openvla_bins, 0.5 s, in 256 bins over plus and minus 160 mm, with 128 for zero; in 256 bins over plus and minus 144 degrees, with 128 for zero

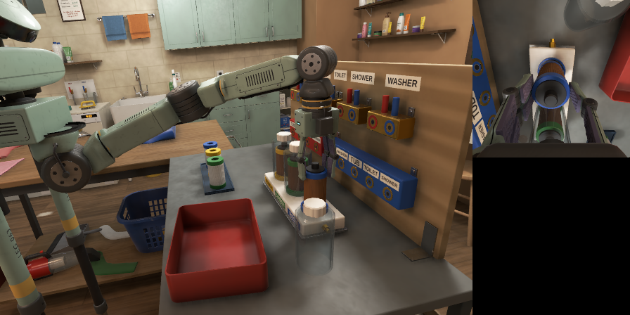R 191 30 678, 8 93 35, -97 15 -18, 54. Base. Camera 435, -9 -93 -35

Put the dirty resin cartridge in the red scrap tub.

75 118 87 129 133 130 104 128 128 128
